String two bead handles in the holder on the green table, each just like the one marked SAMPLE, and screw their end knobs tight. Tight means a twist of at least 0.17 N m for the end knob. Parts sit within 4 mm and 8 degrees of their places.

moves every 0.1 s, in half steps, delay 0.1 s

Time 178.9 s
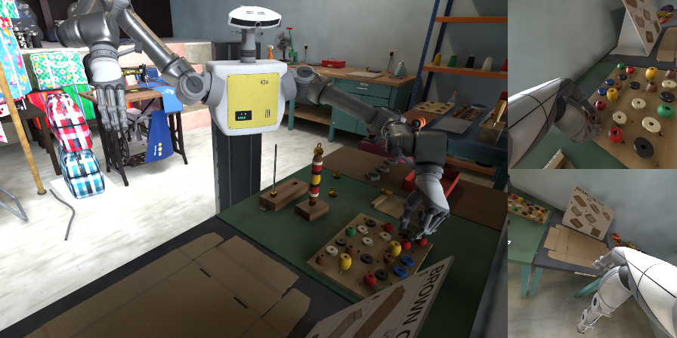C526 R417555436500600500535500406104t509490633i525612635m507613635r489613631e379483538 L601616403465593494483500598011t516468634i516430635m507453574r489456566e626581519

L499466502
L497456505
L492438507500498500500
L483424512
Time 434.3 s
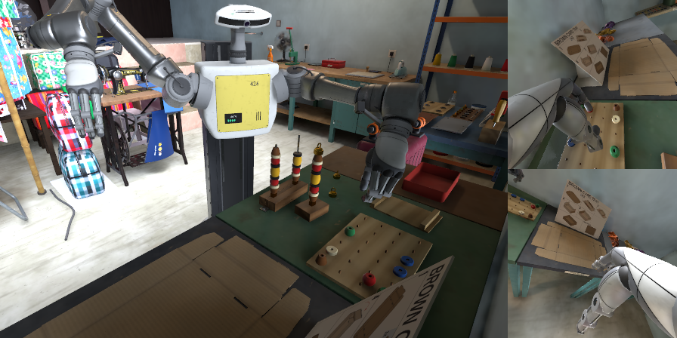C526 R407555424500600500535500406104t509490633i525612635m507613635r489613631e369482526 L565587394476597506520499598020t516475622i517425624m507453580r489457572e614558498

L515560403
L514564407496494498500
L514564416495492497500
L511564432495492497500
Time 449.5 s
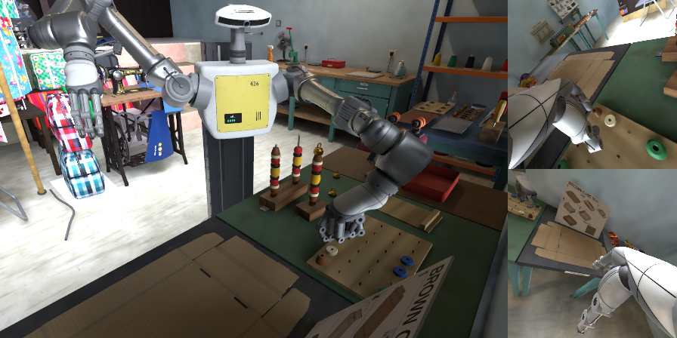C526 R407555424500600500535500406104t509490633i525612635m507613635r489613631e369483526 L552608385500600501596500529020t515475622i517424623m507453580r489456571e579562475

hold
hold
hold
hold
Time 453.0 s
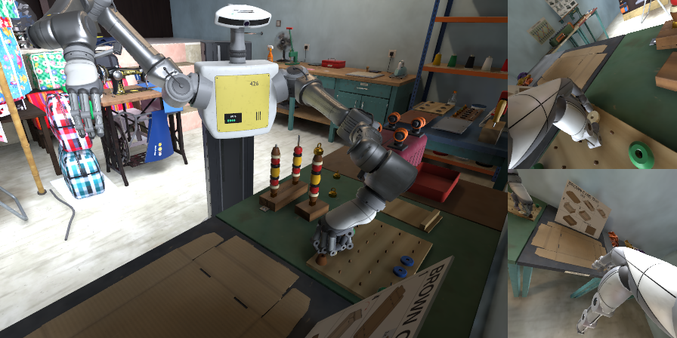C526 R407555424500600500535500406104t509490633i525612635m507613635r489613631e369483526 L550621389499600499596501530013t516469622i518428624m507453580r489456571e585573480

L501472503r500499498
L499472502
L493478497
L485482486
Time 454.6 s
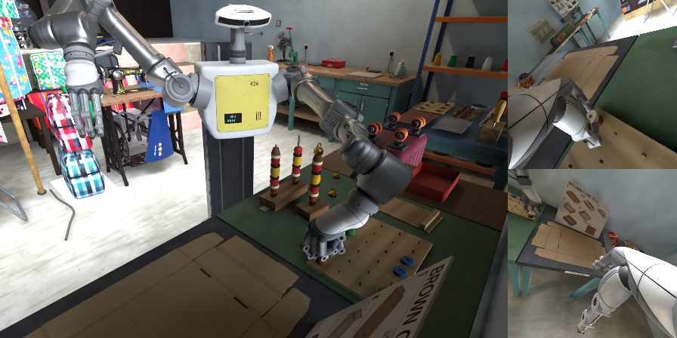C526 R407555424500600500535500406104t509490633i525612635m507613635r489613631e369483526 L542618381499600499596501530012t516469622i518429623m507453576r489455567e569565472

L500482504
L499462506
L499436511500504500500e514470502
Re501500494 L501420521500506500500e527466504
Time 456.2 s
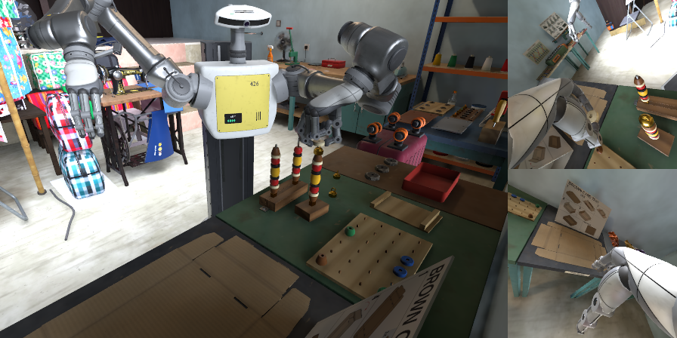C526 R407555424500600500535500406104t509490633i525612635m507613635r489613631e369483526 L540562412500600498599500516012t516469622i518428624m507453576r489455567e600547486

L493482612502508501500e552508545
L493506612504508502500e548520543
L493530607504508502500e547530545
L494548601504508502500
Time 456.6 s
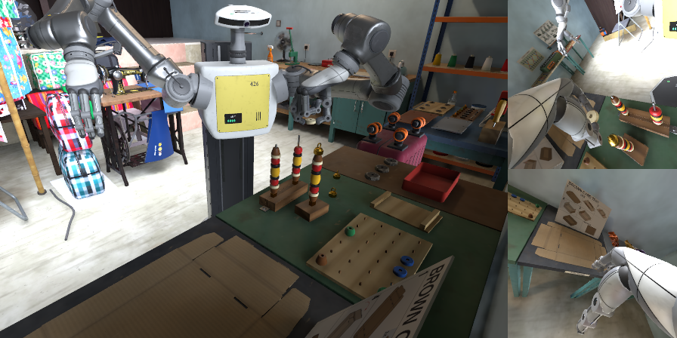C526 R407555424500600500535500406104t509490633i525612635m507613635r489613631e369483526 L538556437500600498599500510012t516469622i518428624m507453576r489455567e611548496

L495558589504508502500
L498556574504506502500
L499544553502506501500
L500528533
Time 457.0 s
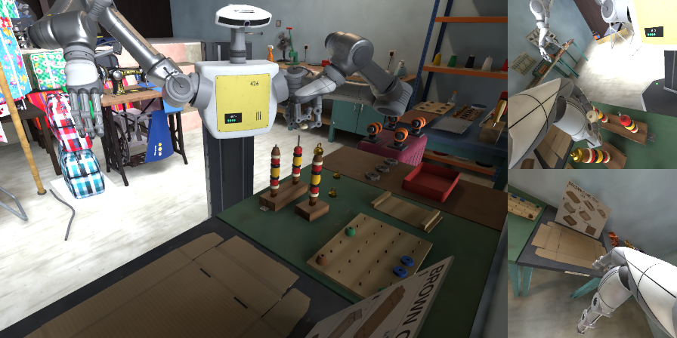C526 R407555424500600500535500406104t509490633i525612635m507613635r489613631e369483526 L537567455500600499600500506012t516469622i518428624m507453576r489455567e620555505

L499512515
L499504506
L501500503502500501500
Lt499498500m500500499r500500499
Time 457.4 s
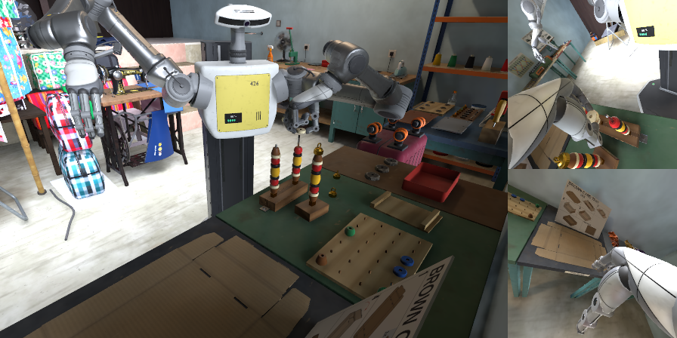C526 R407555424500600500535500406104t509490633i525612635m507613635r489613631e369483526 L537571459500600499600500504012t516469622i518428624m507453576r489455567e621558508

Lt499498500
Lt499497499
Lt499497499
hold
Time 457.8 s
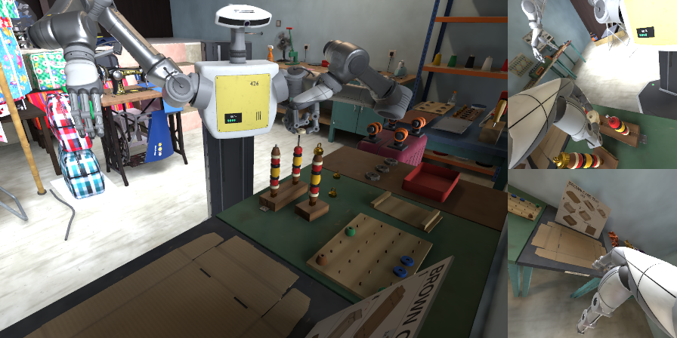C526 R407555424500600500535500406104t509490633i525612635m507613635r489613631e369482526 L537571459500600500600500504012t516469623i518429623m507453575r489455567e621558508

hold
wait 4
L500500509
L499502520
L500506527
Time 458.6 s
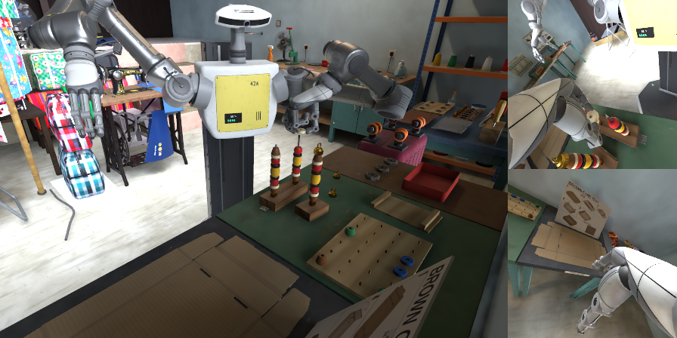C526 R407555424500600500535500406104t509490633i525612635m507613635r489613631e369482526 L537571460500600500600500504012t516469622i518429623m507453575r489455566e621558508

L500510529
L499512520
L500512509
L501508503
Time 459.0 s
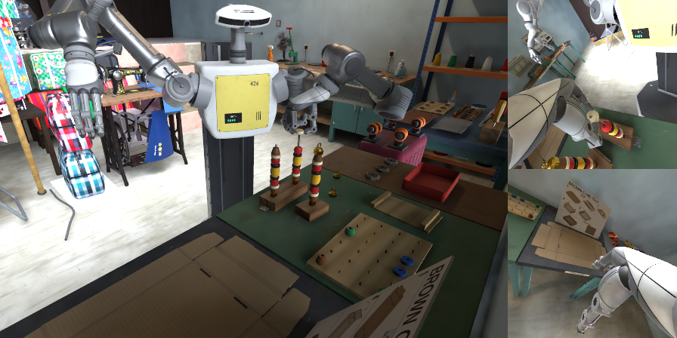C526 R407555424500600500535500406104t509490633i525612635m507613635r489613631e369483526 L536573464500600500600500504012t516469622i518429623m507453575r489455566e623560511

hold
hold
hold
L503502504
L504504502
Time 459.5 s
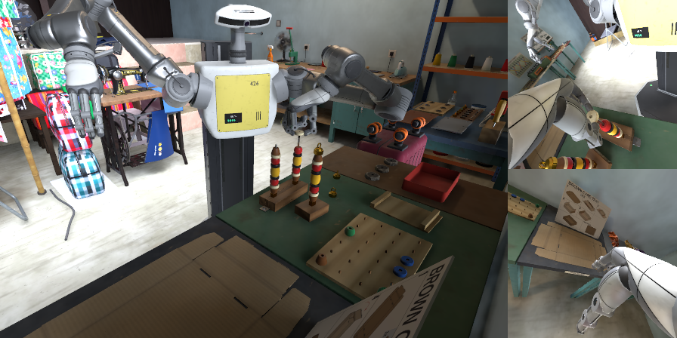C526 R407555424500600500535500406104t509490633i525612635m507613635r489613631e369482526 L536574464500600500600500504012t516469622i518429623m507453575r489455566e623560511

L504506502
L501508503
L501512503
L501518503
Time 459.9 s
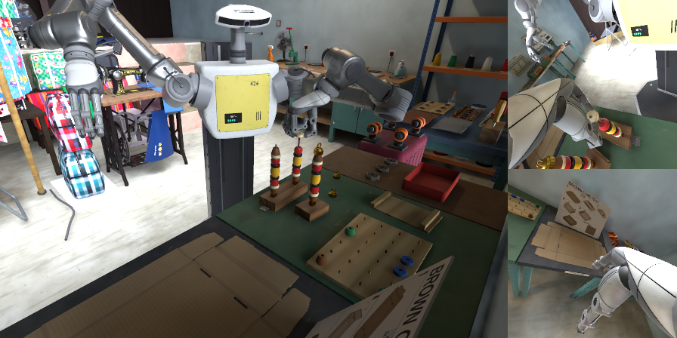C526 R407555424500600500535500406104t509490633i525612635m507613635r489613631e369482526 L537576464500600500600500504012t516469622i518429623m507453575r489455566e624561511

L501528503
L501536503
L501534503
L500524504
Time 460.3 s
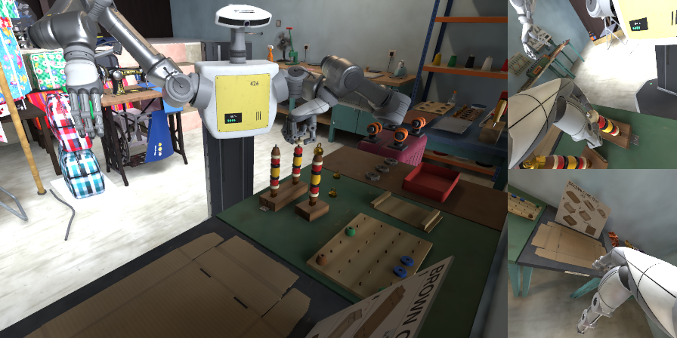C526 R407555424500600500535500406104t509490633i525612635m507613635r489613631e369482526 L537581464500600500600500504012t516469622i518429623m507453575r489455566e624565512

L501512503
hold
hold
hold
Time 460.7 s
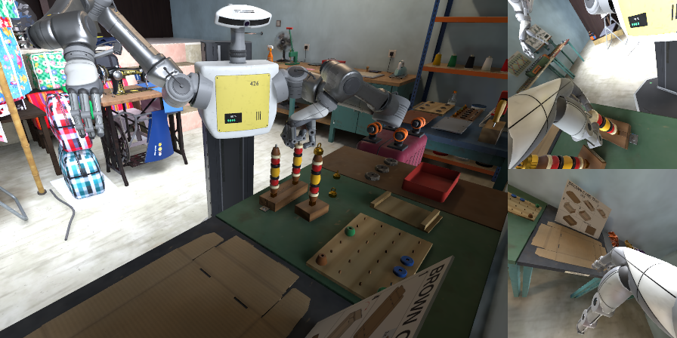C526 R407555424500600500535500406104t509490633i525612635m507613635r489613631e369482526 L537585464500600500600500504012t516469622i518429623m507453575r489455566e624567513

Lt499498500i500501501
Lt498505506i499492508m500500501
Lt495520512i498476512m500500502r500501502
Lt493535511i499465509m500500504r500501503
Lt494534505i500469503m500500504r500501504
Lr500500503
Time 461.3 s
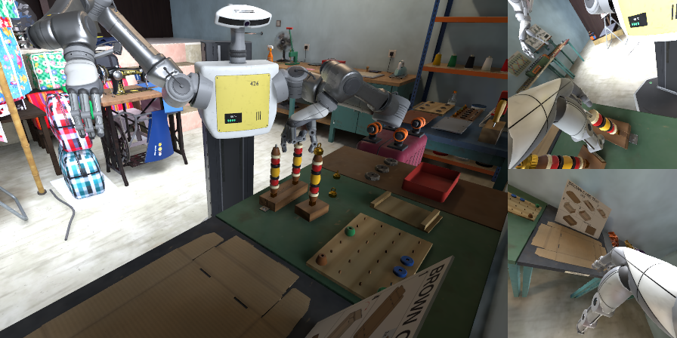C526 R407555424500600500535500406104t509490633i525612635m507613635r489613631e369483526 L537585464500600500600500504052t511494636i516399636m507453578r489456569e624567513

hold
Lt499504499
hold
L500498496t501496500i500507501
L501498485t501492501i500511501
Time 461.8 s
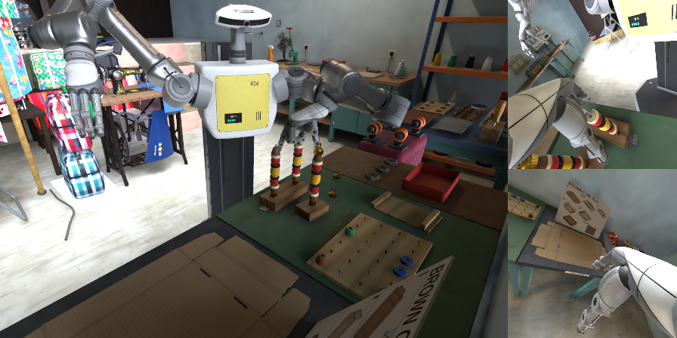C526 R407555424500600500535500406104t509490633i525612635m507613635r489613631e369482526 L537585464500600500600500504073t509510633i516388634m507453580r489456571e624567513

L502496472t502489501i500513501
L502492463500498500500t502490500i500511500
L503474457501492503500t502490500i500511500
L505450453503484504500t502491500i500511500
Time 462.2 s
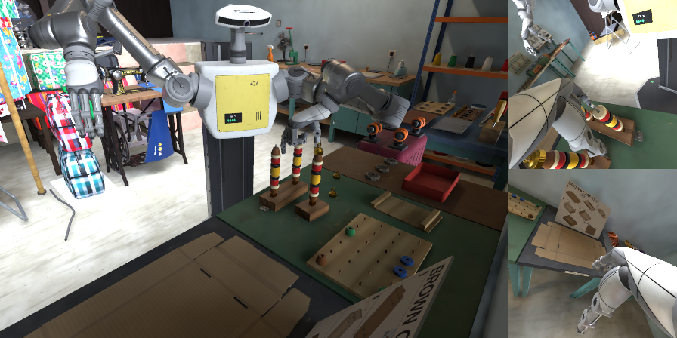C526 R408555424500600500535500406104t509490633i525612635m507613635r489613631e369482526 L537584458500600500600500504055t511498634i516402636m507453580r489456571e622567510

L507428448505478504500t502491500i500511500
L507412444506472505500t502490500i500511500
L509406440506470505500t502490500i500506500
L511404436506470505500t502491500i500505500
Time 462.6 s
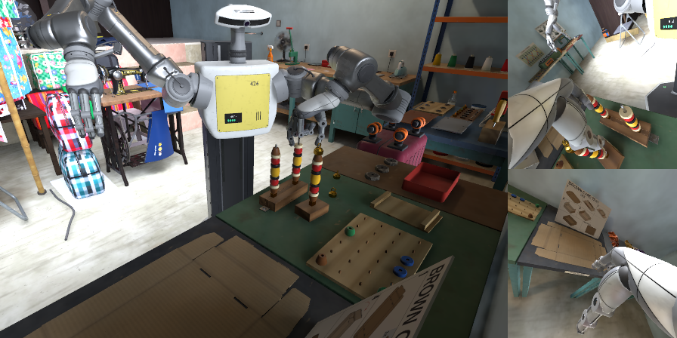C526 R407555424500600500535500406104t509490633i525612635m507613635r489613631e369482526 L538571447496600504598503519036t512487634i516416636m507453580r489456571e619559504

L511410430506470505500t501492500i500504500
L513420422506470505500t499502500i500505500m500500499r500500499
L514440411506470505500t500503500i500501500m499500500r500500501
L516466401506470505500t500500499e456462461
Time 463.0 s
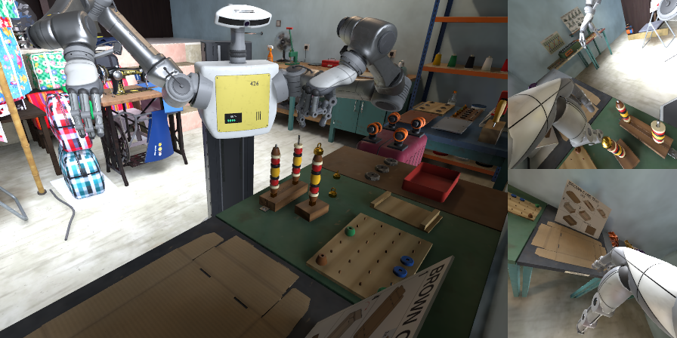C526 R407555424500600500535500406104t509490633i525612635m507613635r489613631e369482526 L540553433491599509592505540024t514478634i517422636m507453580r489456571e613547497

L516498397506470505500t500498500i500501500m500500501r500500501
L518530398505470504500t500496500i500504500m500500499r500500498
L516558406505470504500t500499501i499500500m500500501r500500499
L515576418505470504500t500499500i499500500
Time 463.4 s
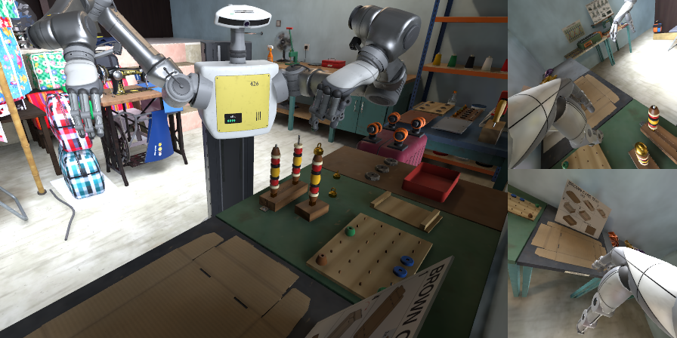C526 R407555424500600500535500406104t509490633i525612635m507613635r489613631e369483526 L542549414485598512583505556025t514479634i517423636m507453580r489456572e603542489

L514588429505470504500t500498500i499498500m500500501r500500501
L513596440505470504500i500499500
L511602445505470504500
L509606449506470505500e484550492
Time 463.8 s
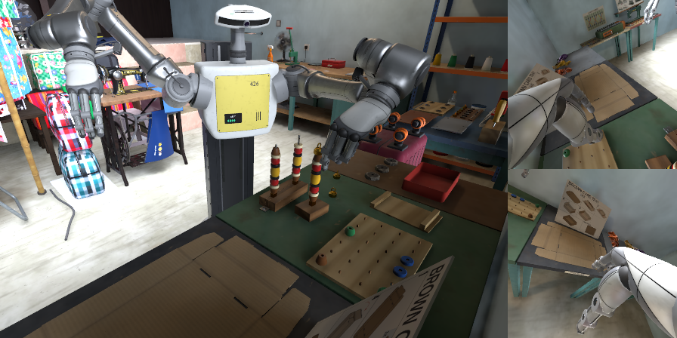C526 R407555424500600500535500406104t509490633i525612635m507613635r489613631e369483526 L545565397479597514569505572023t514477634i516423636m507453580r489456571e598550485

L509606453506470505500
L509608458505470504500
L509604462505470504500
L507598468505474504500
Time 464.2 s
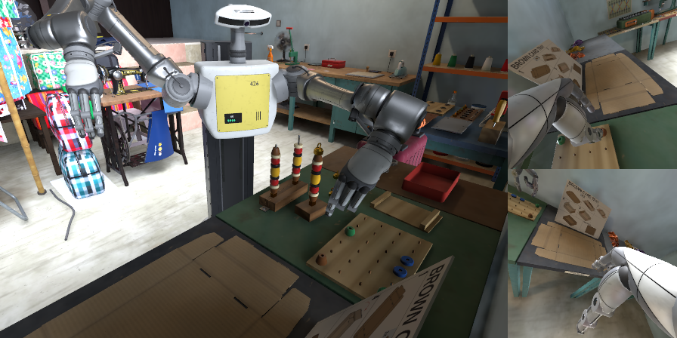C526 R407555424500600500535500406104t509490633i525612635m507613635r489613631e369482526 L546589385471595514550502587022t514476634i516422636m507453580r489456571e594560483

L505580476503478504500
L503556484502486501500
L503532495500492500500
hold
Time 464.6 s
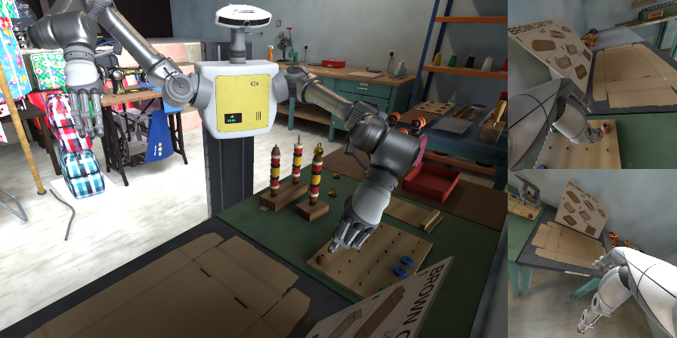C526 R407555424500600500535500406104t509490633i525612635m507613635r489613631e369482526 L547605379467593513536500593022t514476634i516422636m507453580r489456571e590568482

hold
hold
L495502506
L487508509
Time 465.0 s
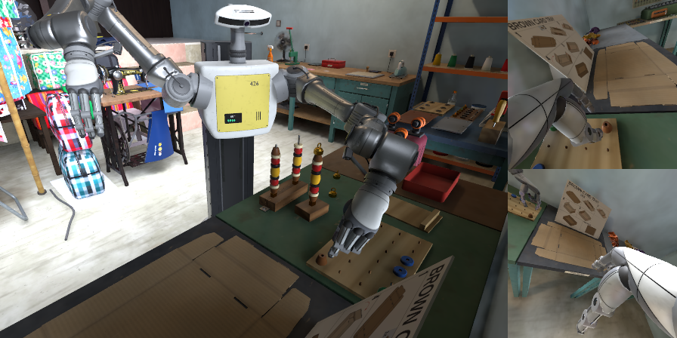C526 R407555424500600500535500406104t509490633i525612635m507613635r489613631e369482526 L547607379467593512535500594022t514476634i516422636m507453580r489456571e590569482

L481522511
L479534512
L485536508e496516503
L493534505500498500500
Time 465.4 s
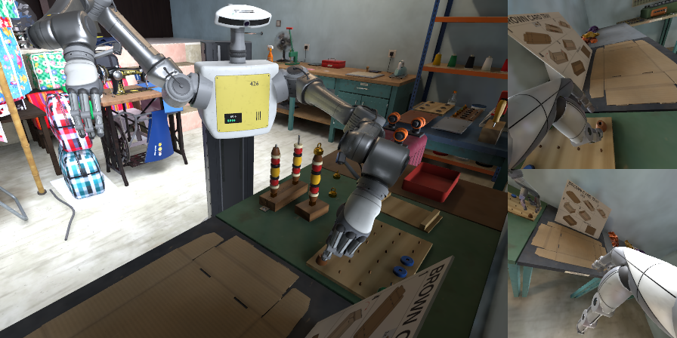C526 R407555424500600500535500406104t509490633i525612635m507613635r489613631e369482526 L544611380467594512535500594022t514476634i516422636m507453580r489456571e591572483

L501526503
L500520504
L501508503
L501502503
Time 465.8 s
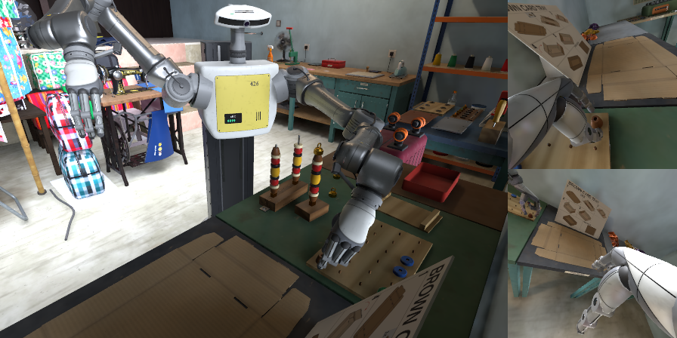C526 R407555424500600500535500406104t509490633i525612635m507613635r489613631e369483526 L543617380467593512534500594022t514476634i516422636m507453580r489456571e591575483

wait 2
Lt500498500i500503500
Lt501495500i500506500
Li500506500
Lt501495500i500506500
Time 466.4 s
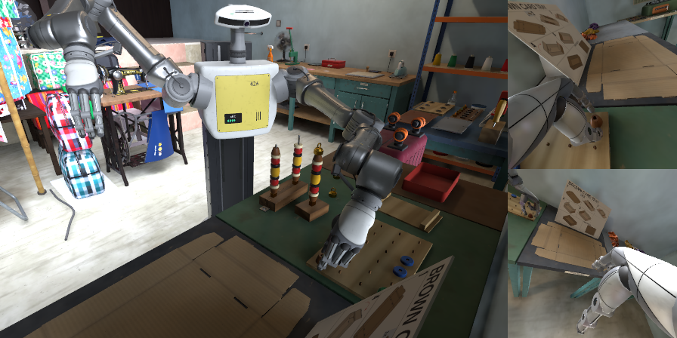C526 R407555424500600500535500406104t509490633i525612635m507613635r489613631e369483526 L543618380467594512534500594021t514475634i516423636m507453580r489456571e591575483

Lt501496500i500506500
Lt500496500i500506500
Lt500496500i500507500
Lt501496500i501507500
